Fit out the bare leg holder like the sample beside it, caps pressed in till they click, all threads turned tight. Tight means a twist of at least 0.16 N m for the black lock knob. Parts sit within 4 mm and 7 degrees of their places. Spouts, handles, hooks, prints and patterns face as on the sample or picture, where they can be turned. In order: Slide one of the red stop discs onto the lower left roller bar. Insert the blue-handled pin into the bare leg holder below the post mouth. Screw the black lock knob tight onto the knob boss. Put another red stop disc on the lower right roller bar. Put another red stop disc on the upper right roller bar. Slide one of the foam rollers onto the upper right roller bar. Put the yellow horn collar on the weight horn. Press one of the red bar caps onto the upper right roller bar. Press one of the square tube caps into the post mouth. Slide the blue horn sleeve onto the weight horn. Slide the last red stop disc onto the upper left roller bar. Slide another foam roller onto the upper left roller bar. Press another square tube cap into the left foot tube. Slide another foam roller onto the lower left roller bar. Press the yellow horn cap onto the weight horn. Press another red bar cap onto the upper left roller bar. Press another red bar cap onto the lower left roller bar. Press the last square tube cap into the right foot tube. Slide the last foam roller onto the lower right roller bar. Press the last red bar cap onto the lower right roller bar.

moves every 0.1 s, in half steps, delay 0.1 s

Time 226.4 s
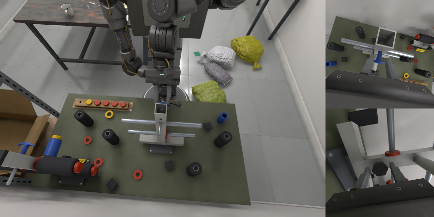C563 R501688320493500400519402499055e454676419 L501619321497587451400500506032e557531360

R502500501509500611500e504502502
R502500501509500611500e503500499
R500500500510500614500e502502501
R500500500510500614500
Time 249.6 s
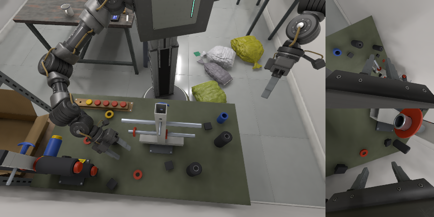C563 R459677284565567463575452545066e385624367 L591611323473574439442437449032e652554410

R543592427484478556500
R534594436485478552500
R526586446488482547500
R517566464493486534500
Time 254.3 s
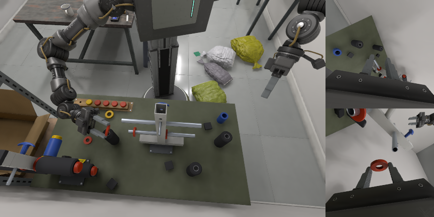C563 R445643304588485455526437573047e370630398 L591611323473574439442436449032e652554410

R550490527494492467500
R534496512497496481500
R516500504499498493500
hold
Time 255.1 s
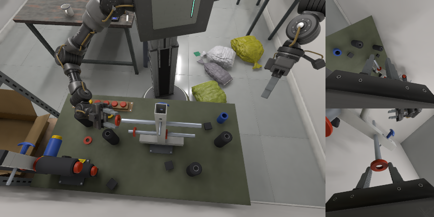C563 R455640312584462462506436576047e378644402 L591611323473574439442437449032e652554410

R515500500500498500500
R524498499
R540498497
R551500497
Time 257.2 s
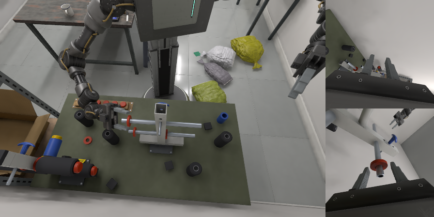C563 R466640311585462462505436576060e381647399 L598590312446532422465407486032e663571423

R455520521
R457518521
R465516516
R478510511
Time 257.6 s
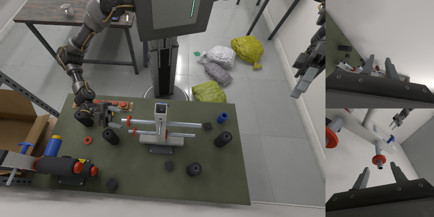C563 R457644315584462462505436576060e378645404 L598589311445530422466407489032e663571423

R490504504
hold
hold
hold
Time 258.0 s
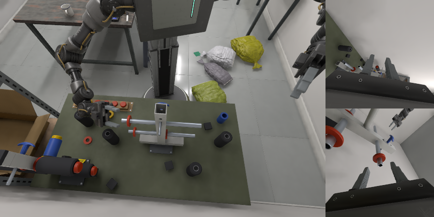C563 R454646317584462462505436576060e377645405 L598589311445530422466407489032e663571423

R498508510506496502500
R497518524512490507500
R498528542521484513500
R502536553526480515500
R504532549524482514500
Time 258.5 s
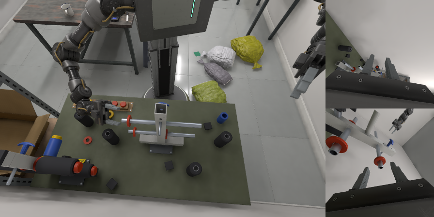C563 R454649321588469465504430571060e374641407 L598589311445530422466407489032e663571423

R507524537520486510500
R505512519
hold
hold
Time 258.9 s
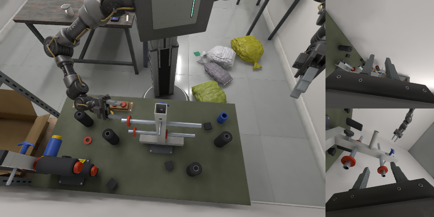C563 R455654329593480470503421561060e369634408 L598589311445530422466407489032e663571423

hold
B500500497
B500500488
B500500474
L496500498 B500500460
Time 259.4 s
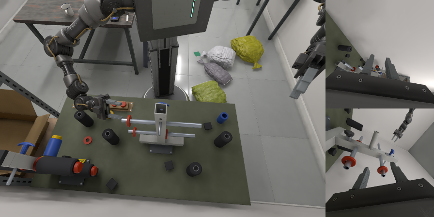C563 R453654329593480469504421562060e369634410 L597589310444530422466407489032e663571421

R496502500 B500500449
B500500439
R497500501 L496500498 B500500431
R497498501 B500500426
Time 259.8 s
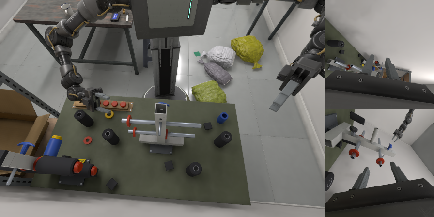C563 R435654338588480456512421560060e363634430 L575589299434530431464407494032e656571400

B500500423
R499500502 B500500422
B500500425
L499498502 B500500429
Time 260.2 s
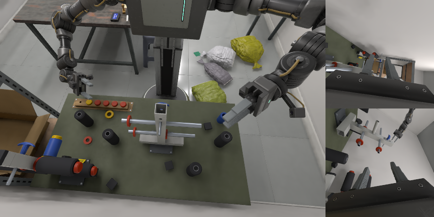C563 R411654357576480438525421556060e360634463 L538589288420530447464407502032e639571368

B500500436
B500500445
R503498499 L504500500 B500500456
B500500469
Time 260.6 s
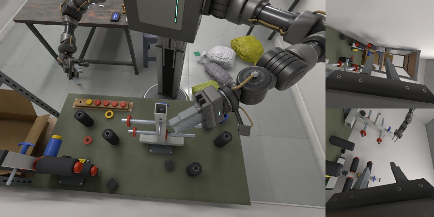C563 R393654378563480425535421550060e364634491 L505589286412530463465407509032e620571345

L506500500 B500500483
R503500497
L506500500
hold
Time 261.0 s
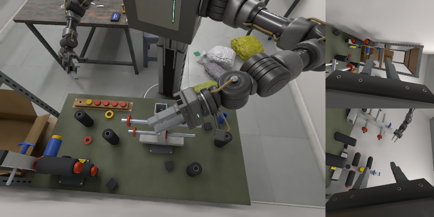C563 R389654385558480421538421548060e366634499 L495589286410530469466407511032e613571338

hold
L498500499
hold
hold
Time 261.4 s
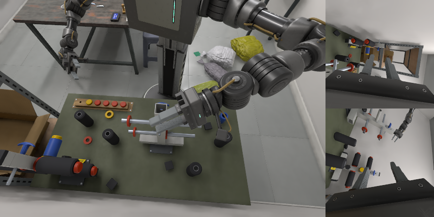C563 R389654385558480421538421548060e366634499 L495589286410530469466407511032e614571339

hold
R510504485503502508521
R521510463508506516500
R539516431514508529500
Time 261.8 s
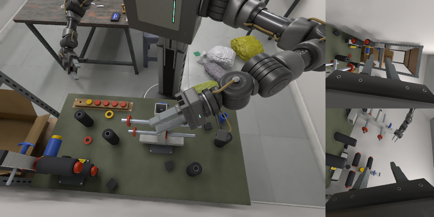C563 R390654384558481421540422547062e366634498 L495589286410530469466407511032e613571339

R554522405519510542500
R562524389525512551500
R565524382528512554500
R568524381529508557500
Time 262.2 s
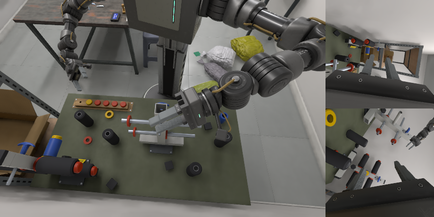C563 R399658366554506416562430535081e363636487 L495589286410530468466407511032e613571339

R565526382531504558500
R565530382531502556500
R565532382533500557500
R564536386534498555500
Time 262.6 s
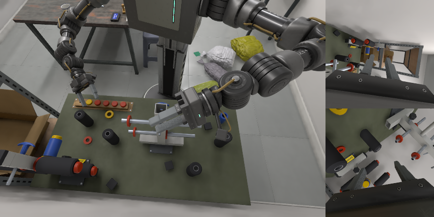C563 R413664343542541419586454521081e364641458 L495589286410530468466407511032e613571339

R562538389535496553500
R558544399534494548500
R552544409533492546500
R538538433527494535500
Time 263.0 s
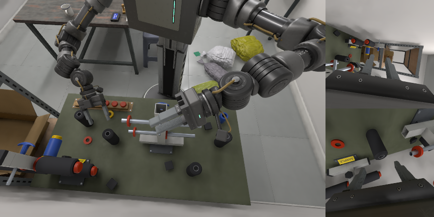C563 R426672320523570432597484517081e377637419 L495589286410530468466407511032e613571339

R524528458519496523500
R509516482
R504506495503498503500
R499500502
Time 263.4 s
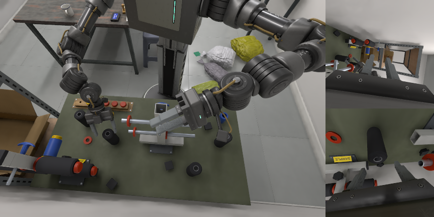C563 R432678310512582444598499519081e389630400 L496589286410530469466407511032e613571339

R500498500500500500500
hold
R500506500
R500518500
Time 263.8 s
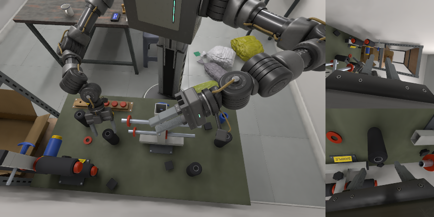C563 R432678310511582444598500519081e390630400 L495589286410530469466407511032e613571339

R499534502500502500500
R499550502
R499558502
R500556500e504520510
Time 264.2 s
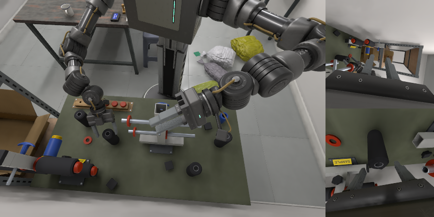C563 R432684310511582444598500518081e390633401 L495589286410530469466407511032e613571339

R500544500
R500532500
R499518502
R500508500
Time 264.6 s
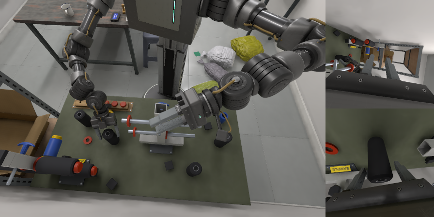C563 R432694310511582444598500518081e391637403 L496589286410530469466407511032e613572339

hold
hold
hold
R499498502500500500460
R499498502500500500460
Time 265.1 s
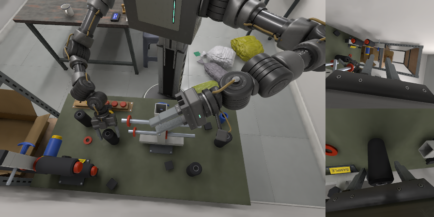C563 R432695310511582444598500519081e392637403 L495589286410530469466407511032e613572339

R499500502500500500460
hold
R500500500500500500460
R500500500500500500490
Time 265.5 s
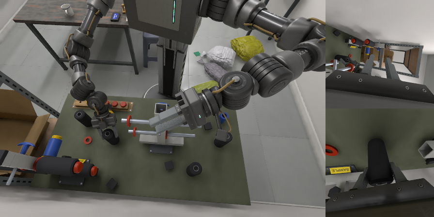C563 R432695310511582444598500519057e391637403 L495589286410530469466407511032e613572339

R500494500500500500490
R500482500498500499490
R501466498498502495500
R503450499495504485500
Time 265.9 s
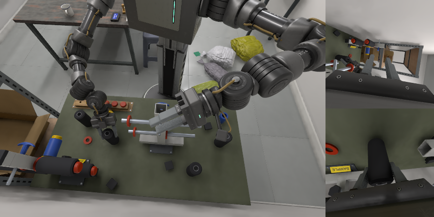C563 R432693310511582443598499518057e391637403 L495589286410530469466407511032e613572339

R503440499492506473500
R503436499486508460500
R502438501484510450500
R502438501484510444500
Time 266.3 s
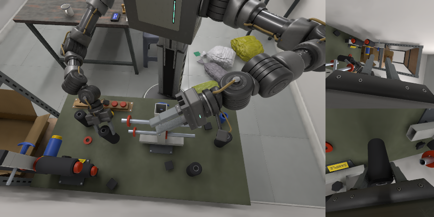C563 R432681309525574437597479514057e387637407 L496589286410530469466407511032e613572339

R500438500485508440500e477520547
R498436499488506439500
R497436501490504440500
R498438504492502441500
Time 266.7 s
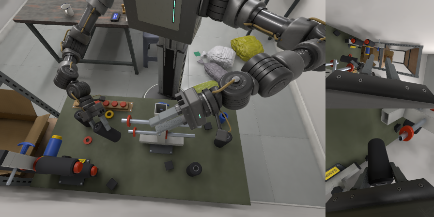C563 R432668309548553430581443512057e382641416 L495589286410530469466407511032e613571339

R496438505494498439500
R496436505495496438500
R500436504497492438500
R506438507499490439500
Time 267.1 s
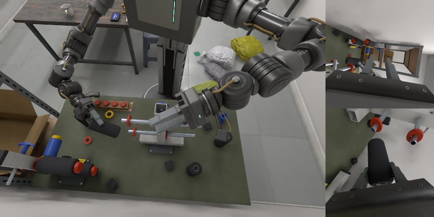C563 R432655310566526429550415515057e382645421 L495589286410530469466407511032e613571339

R512438507500488442500
R517446505502488447500
R516456504500488457500
R512470503501490470500
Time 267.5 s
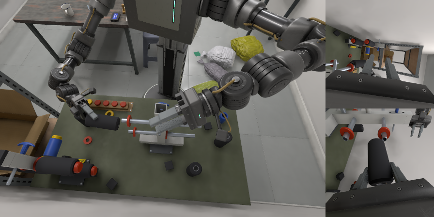C563 R434644311576498435512402517057e386648420 L495589286410530469466407511032e613571339

R507484503500494483500
R504492502
hold
R500498500
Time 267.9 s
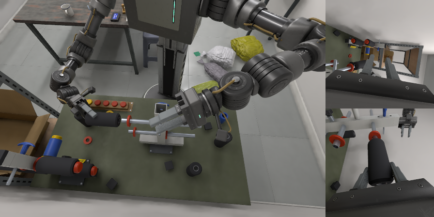C563 R435641312578490438501401517057e389649418 L495589286410530469466407511032e613571339

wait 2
R503500499
R507500499
R515500500
R523500501
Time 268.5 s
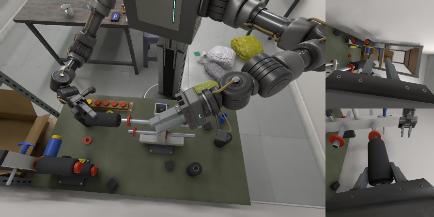C563 R436641312578490438501401517057e389649418 L495589286410530469466407511032e613571339

R535498499
R549498496
R567500495
R585500493
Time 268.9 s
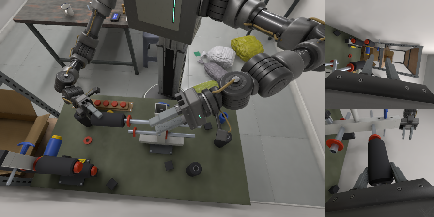C563 R442641311578490438501401517057e392651418 L495589286410530469466407511032e613571339

R595500493
R595498493
R587498494
R573500495e537510489
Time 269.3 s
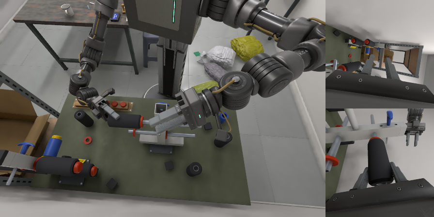C563 R460641310578490438501401517057e403656415 L495589286410530469466407511032e613571339

R549500496
R529500499
R511500500
hold
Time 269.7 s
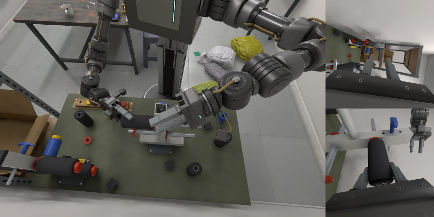C563 R471641309578490438501401517057e408658414 L495589286410530469466407511032e613571339

hold
hold
R504500502500500500514
hold
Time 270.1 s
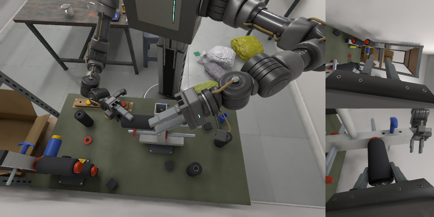C563 R471641309578490438501401517057e408658414 L495589286410530469466407511032e613571339

hold
hold
hold
R491500507
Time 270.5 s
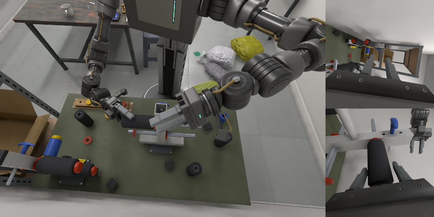C563 R472641309578490438501401517071e409658414 L496589286410530469466407511032e614571339

R481502514
R467504528499500502500
R455508538500500504500
R443516546500502511500
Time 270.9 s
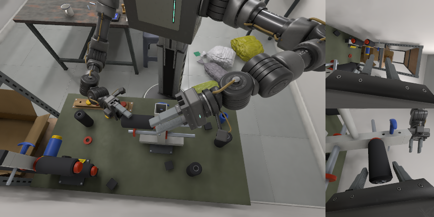C563 R469641312578491438501401517071e406659416 L496589286410530469466407511032e614571339

R437528550501506520500
R433542553499508534500
R434552551500510548500
R435560549501510556500
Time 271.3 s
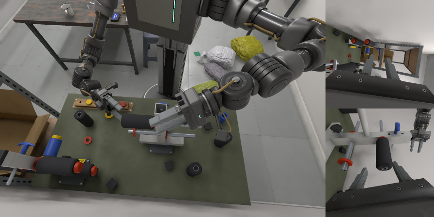C563 R456647322576501435516403516071e396659427 L495589286410530469466407511032e613571339

R435568549501508561500
R439574549503506562500
R440576547505504562500
R443580546508500561500
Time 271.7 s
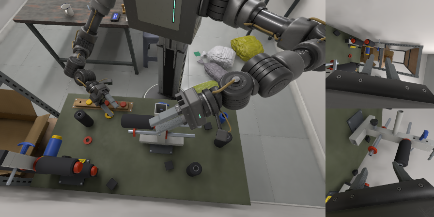C563 R443660331565531430555417514071e383655437 L495589286410530469466407511032e613571339

R443584544509496562500
R449586542512494561500
R449586540514492562500
R450590538516490561500
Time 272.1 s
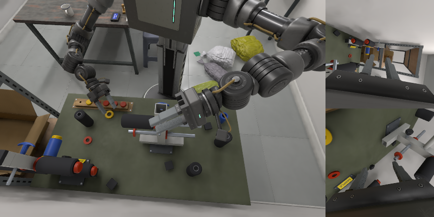C563 R432677340546559434584447512071e376650442 L495589286410530469466407511032e613571339

R453590537518488557500
R456584534518488552500
R461576532517488548500
R474554522514492536500
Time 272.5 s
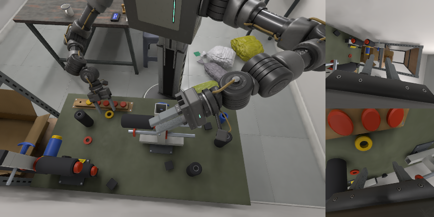C563 R422695348523580444597483515071e375648440 L495589286410530469466407511032e613571339

R483536515510494523500
R493516508
hold
R500500500500500500500
